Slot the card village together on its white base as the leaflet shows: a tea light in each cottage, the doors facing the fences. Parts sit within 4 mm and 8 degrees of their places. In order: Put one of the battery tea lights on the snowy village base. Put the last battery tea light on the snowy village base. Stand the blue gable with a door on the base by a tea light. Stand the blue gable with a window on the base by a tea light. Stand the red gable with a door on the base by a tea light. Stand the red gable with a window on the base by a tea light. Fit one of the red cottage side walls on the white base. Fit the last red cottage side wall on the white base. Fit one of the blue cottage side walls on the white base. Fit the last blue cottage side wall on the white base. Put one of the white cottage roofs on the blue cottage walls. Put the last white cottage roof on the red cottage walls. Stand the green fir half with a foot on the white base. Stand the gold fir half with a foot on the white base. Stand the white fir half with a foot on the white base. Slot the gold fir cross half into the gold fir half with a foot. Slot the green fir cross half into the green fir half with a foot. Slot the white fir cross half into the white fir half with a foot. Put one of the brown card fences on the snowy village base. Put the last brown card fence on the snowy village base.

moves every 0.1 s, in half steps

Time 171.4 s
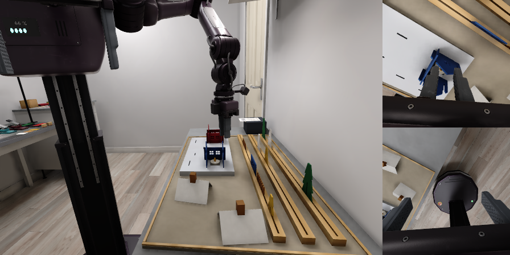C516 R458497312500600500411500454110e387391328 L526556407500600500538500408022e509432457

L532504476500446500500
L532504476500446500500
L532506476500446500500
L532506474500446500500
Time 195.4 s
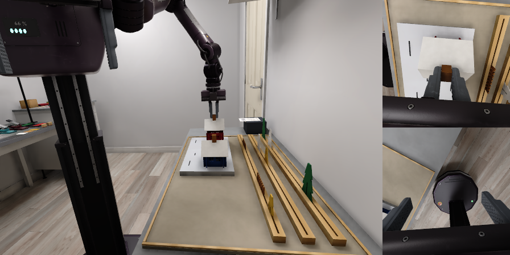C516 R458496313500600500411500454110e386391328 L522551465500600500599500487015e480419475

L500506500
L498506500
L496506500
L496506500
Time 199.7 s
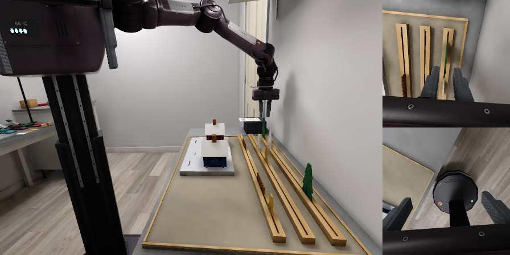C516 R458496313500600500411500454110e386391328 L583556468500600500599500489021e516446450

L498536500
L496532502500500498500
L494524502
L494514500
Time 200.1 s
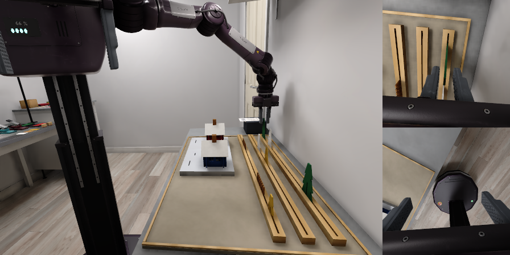C516 R458496313500600500411500454110e386391328 L583563468500600500599500489021e517450448

L496506500
hold
hold
L498496500500500500479
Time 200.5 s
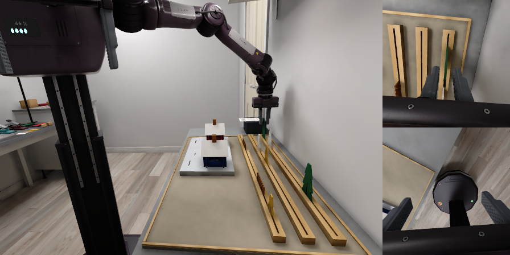C516 R458496313500600500411500454110e386391328 L583564468500600500599500489021e517451447

hold
hold
hold
hold
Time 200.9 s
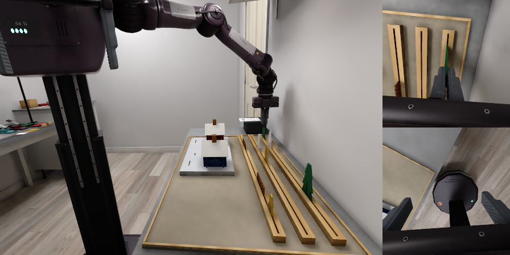C516 R458496313500600500411500454110e386391328 L583564468500600500599500489002e517451447

hold
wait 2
L496474500
L492448498
L480428492
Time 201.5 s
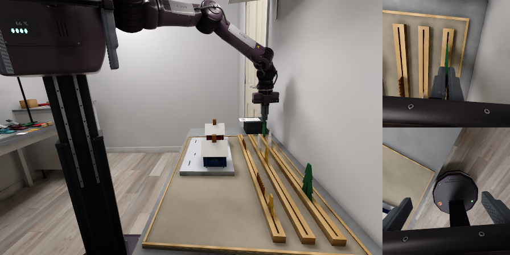C516 R458496313500600500411500454110e386391328 L582557468501600500599499489002e516447450

L464422482e468450546
L444444472
L426478460
L414502452
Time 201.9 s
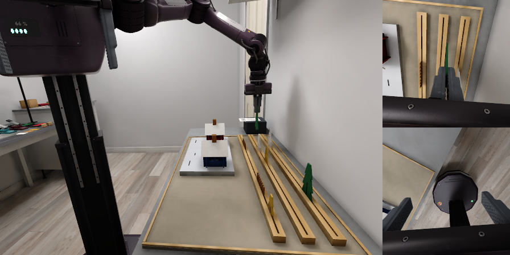C516 R458496313500600500411500454110e386391328 L569547460501600501599499489002e506435461

L408514450
L408516450
L406516450
L406518448e472492522
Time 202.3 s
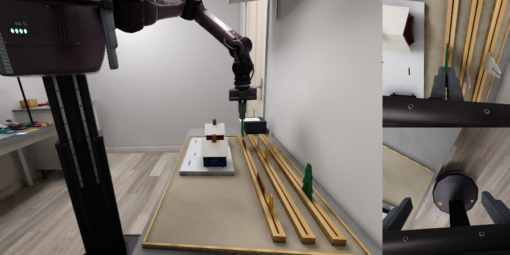C516 R458496313500600500411500454110e386391328 L549551449501600501599500489002e498430468

L406518450e478500518
L410516450e484498512
L416516454e492500506
L434512464
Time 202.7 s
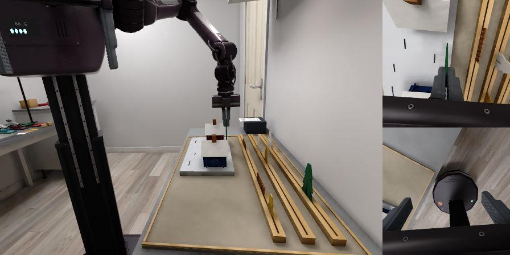C516 R458496313500600500411500454110e386391328 L530555438500600500599500489002e493429471

L454506476
L474504490
L490500498
hold
hold
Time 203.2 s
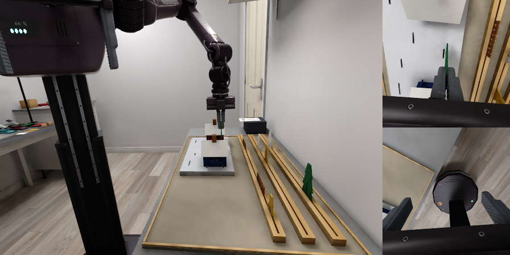C516 R458496313500600500411500454110e386391328 L526556436500600500599500489002e493429471

hold
L494502500
L490504502
L490506502
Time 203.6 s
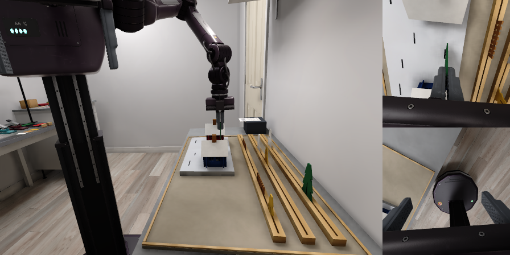C516 R458496313500600500411500454110e386391328 L525557436500600500599500489002e493429471

L492506502
L494508500
L496508500
L498508502
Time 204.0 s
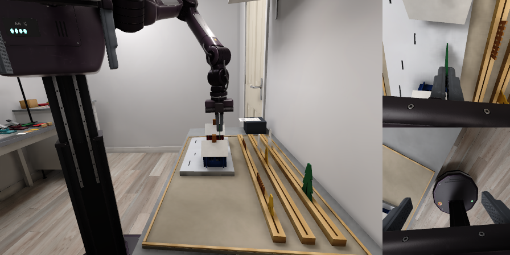C516 R458496313500600500411500454110e386391328 L524559436500600500599500489002e494430471

L498508502
L498508500
L498508500
L498508500
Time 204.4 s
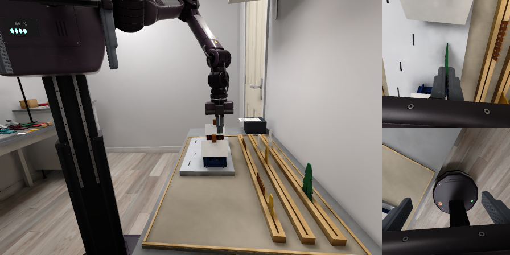C516 R458496313500600500411500454110e386391328 L524561436500600500599500489002e496431470

L496508500
hold
L498500502
hold
hold
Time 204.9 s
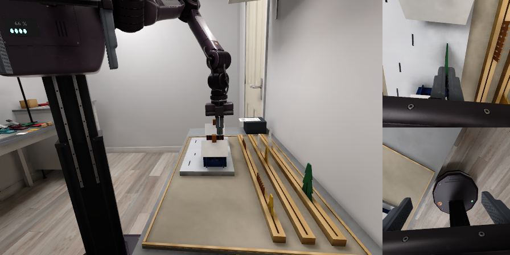C516 R458496313500600500411500454110e386391328 L524562436500600500599500489002e496431469

L498498500500502498510
L498498500500502498507
L498498502500500500500
hold
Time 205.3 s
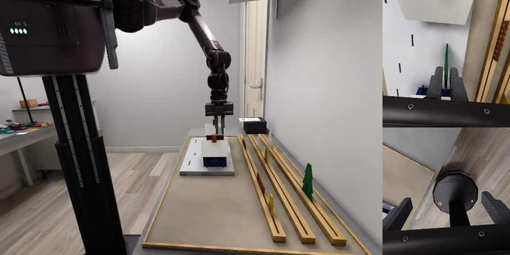C516 R458496313500600500411500454110e386391328 L524562436500600500599500488011e496431469

hold
hold
hold
hold
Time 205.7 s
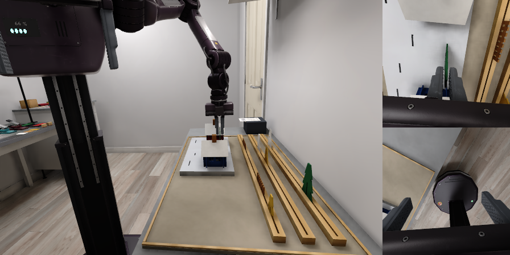C516 R458496313500600500411500454110e386391328 L524562436500600500599500488009e496431469

hold
L498476500500500500513
L498452498
L504446494e476482512
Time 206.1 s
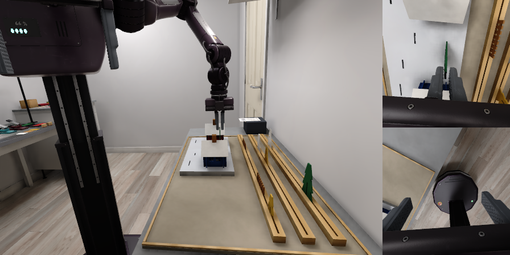C516 R458496313500600500411500454110e386391328 L525556435500600500599500488014e493428471

L514456486e488496508
L534482470
L552508454
L566522442
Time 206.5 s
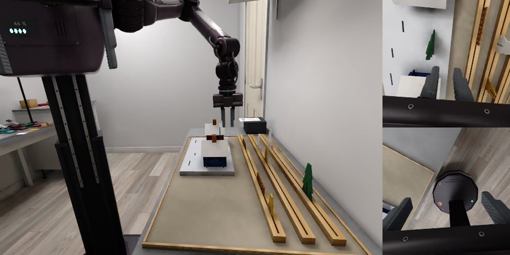C516 R458496313500600500411500454110e386391328 L534554427500600500599500488022e497431469

L572526436
L572526434
L570524434
L568522436
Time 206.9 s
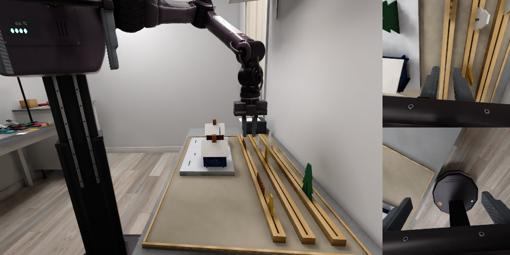C516 R458496313500600500411500454110e386391328 L551560412500600500599500488022e510441457

L566522442
L550518454
L534512468
L516504486
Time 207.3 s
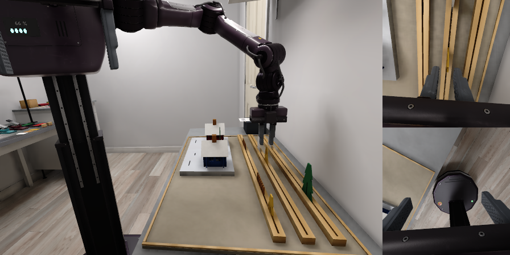C516 R458497312500600500411500454110e386391328 L561564403500600500599500488022e518449446

hold
hold
hold
L498516502
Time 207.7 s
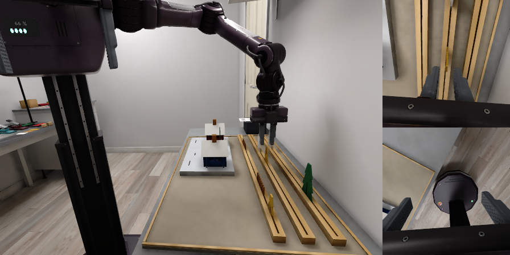C516 R458496313500600500411500454110e386391328 L561564403500600500599500488022e518450446

L500532502
L498536502
L496534504500498500500
L496526502
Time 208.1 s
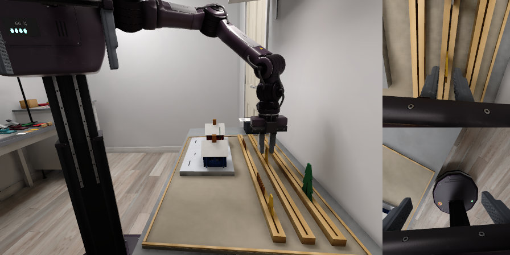C516 R458497312500600500411500454110e386391328 L562573404500600500599500489022e519453442

L498516502
L498506502
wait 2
L498498500500500500478
hold
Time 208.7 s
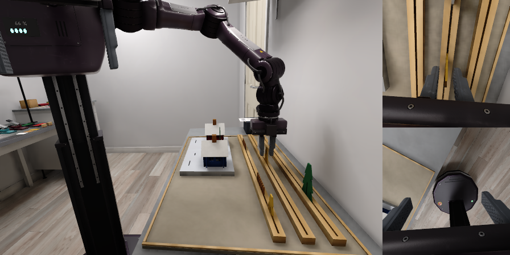C516 R458496313500600500411500454110e386391328 L562575404500600500599500489022e520454441

hold
hold
hold
hold
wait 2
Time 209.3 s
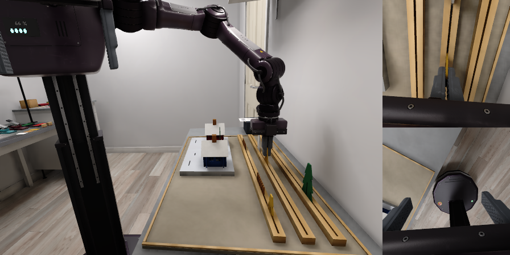C516 R458496313500600500411500454110e386391328 L562574404500600500599500489003e520454441

L496468502
L492438502
L472418510
L448412522
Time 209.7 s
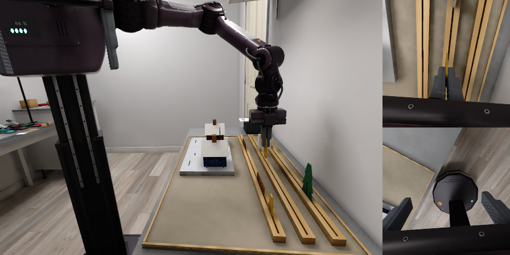C516 R458497312500600500411500454110e386391328 L559563404500600500599500489003e517448447

L424426534e456458570
L402450540
L392472542
L390486546
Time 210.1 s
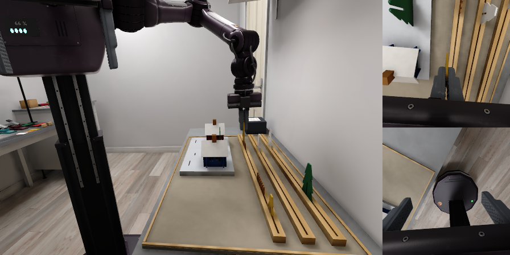C516 R458496313500600500411500454110e386391328 L540551413501600500599499489003e505438463

L390494546
L390498544e444468542
L388506544e446472536
L392520544e458476524
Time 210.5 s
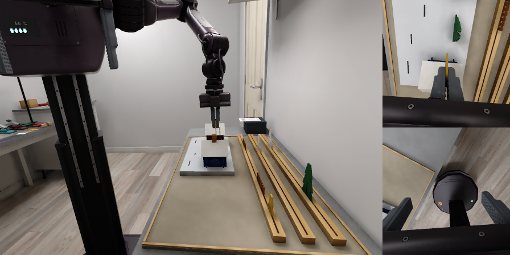C516 R458496313500600500411500454110e386391328 L515551422500600500599500489003e493430472

L406542540
L422560532
L452562518
L480552510
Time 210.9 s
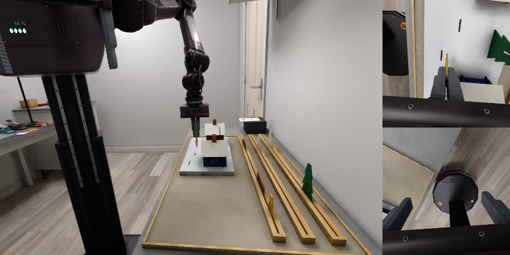C516 R458496313500600500411500454110e387391328 L499563429500600500599500489003e494431471

L494528504
L496506502
hold
hold
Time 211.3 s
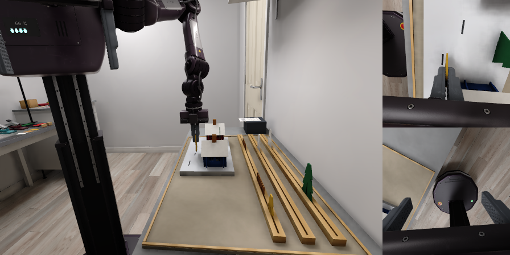C516 R458496313500600500411500454110e386391328 L498567429500600500599500489003e496433470

hold
L494502500
L490506500
L490506502500502498500
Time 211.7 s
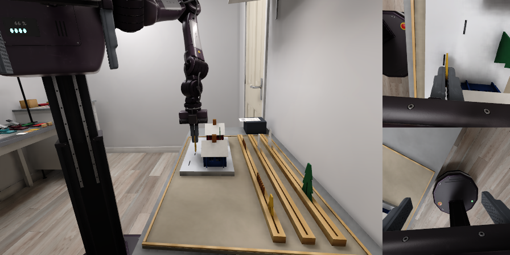C516 R458496313500600500411500454110e387391328 L497568430500600500599500489003e497433470

L490506502e500508502
L492506500
L496508500498500500500
L498508502
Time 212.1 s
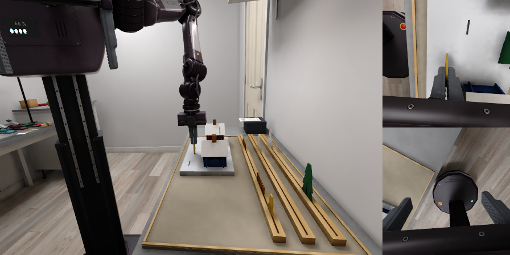C516 R458496313500600500411500454110e386391328 L496569430501600500599499488003e497435469

L498508500e516506486
L498508500e522504480
L498508500e520504482
L498508502e516504486
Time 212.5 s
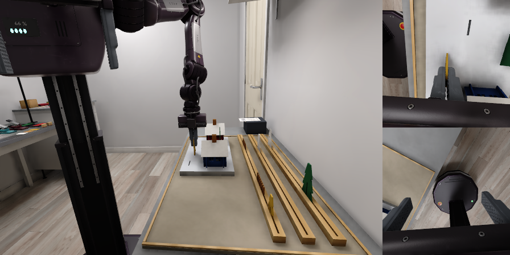C516 R458496313500600500411500454110e386391328 L496572430500600500599500488003e501435467

L498508502e516508484
L496506502
hold
hold
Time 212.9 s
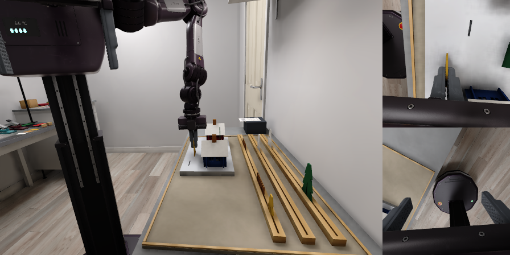C516 R458496313500600500411500454110e386391328 L496573430501600500599499488003e503436465

L498498500500500500510
L498498500500500500507
hold
hold
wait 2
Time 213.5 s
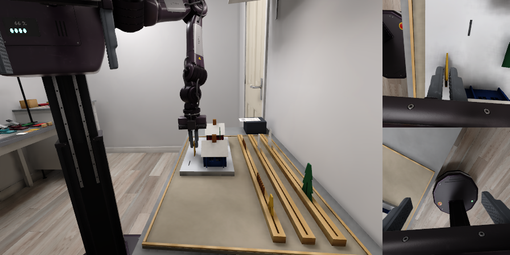C516 R458496313500600500411500454110e386391328 L496573430501600500599499488009e503436465

hold
hold
L496472502500500500513
L498442502
L510420504
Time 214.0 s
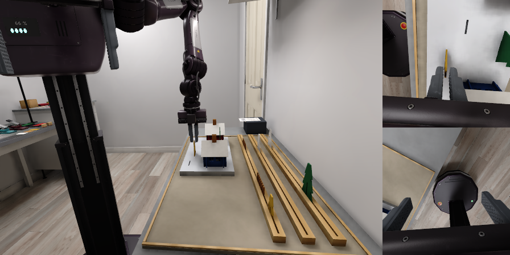C516 R458496313500600500411500454110e386391328 L497565430500600500599499488009e498431468

L528410506
L558426510e452460518
L588452514e480486506
L606478514e510508496
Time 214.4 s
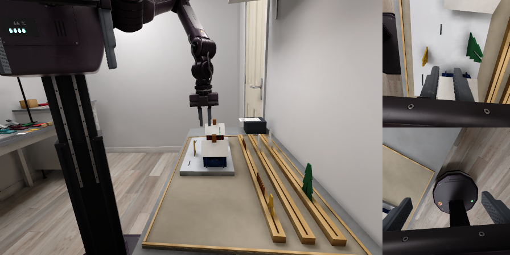C516 R458496313500600500411500454110e387391328 L512551432501600500599499488022e488422472

L612496516e530520488
L612508516e542528482
L608512516e548534476
L608512516e550536472
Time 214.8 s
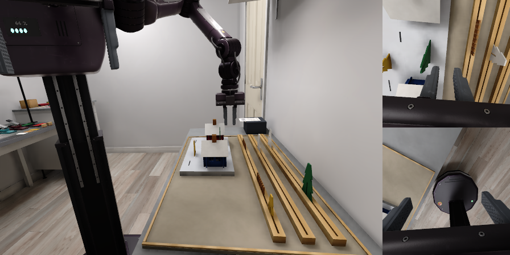C516 R458496313500600500411500454110e387391328 L538553436500600500599500488022e496427468

L608512516e552538466
L608514516e552544462
L608514516
L608514516
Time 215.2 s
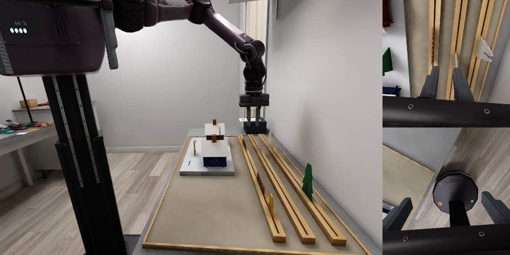C516 R458496313500600500411500454110e386391328 L563557439500600499599500488022e507436460

L602512516
L580508512
L554504510
L526500508
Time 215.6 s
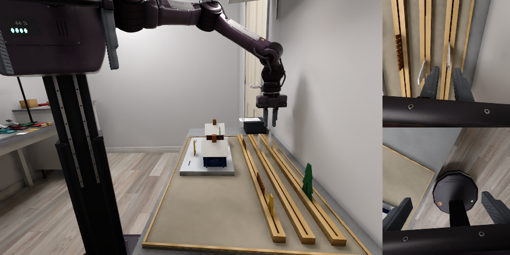C516 R458497312500600500411500454110e386390328 L579559441500600499599500488022e515445450

L504498504
hold
hold
L498516502
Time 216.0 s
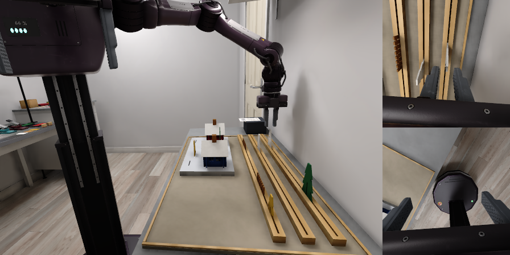C516 R458496313500600500411500454110e386390328 L579559442500600499599499488022e516446450

L498532502502500500500
L500536502
L498532502
L496524502
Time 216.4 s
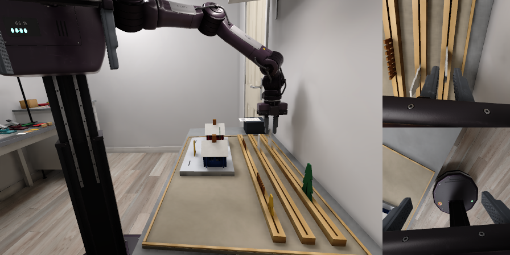C516 R458497312500600500411500454110e386391328 L580568442500600500599500488022e518450446

L496516502
L496508502
hold
hold
L498496498500500500478
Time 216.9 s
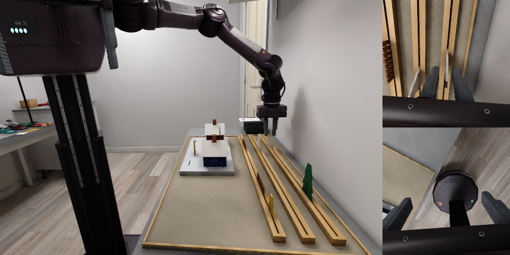C516 R458496313500600500411500454110e386390328 L580570442500600501599500488022e518452445

hold
L496498500
hold
hold
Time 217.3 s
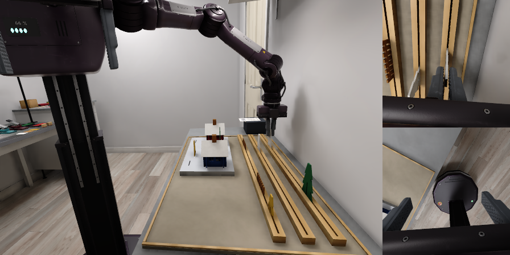C516 R458496313500600500411500454110e386391328 L580570442500600501599500488003e518452445

hold
hold
hold
L496468502
L492438502
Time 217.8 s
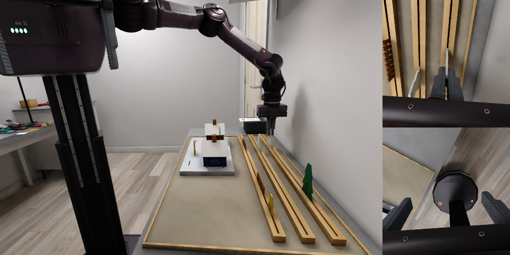C516 R458496313500600500411500454110e386391328 L580567442500600501599500488003e518450446

L472416504
L448406504
L422418506e446440566
L400438506
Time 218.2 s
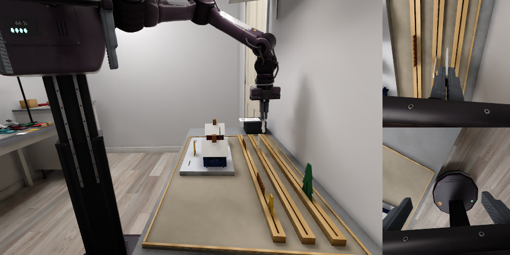C516 R458496313500600500411500454110e386390328 L570549443501600501599499488003e508436459

L388456505
L384470505
L382478505
L380482505
